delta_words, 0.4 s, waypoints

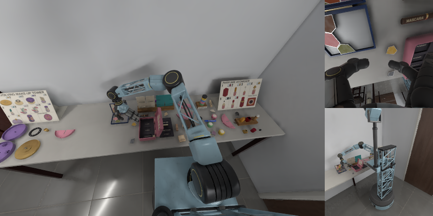R -327 828 540, 12 97 -23, 98 -15 -10, 48, tips 0 -37 158, 30 124 158, 0 35 160, -30 124 157. Base. Camera 1704, 0 78 63, 100 0 0

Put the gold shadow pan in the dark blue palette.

R right 30 down 8 near 6 tipnear 2 ccw 38 open 1t500500500i500501499m500500500r500499500 B500500500
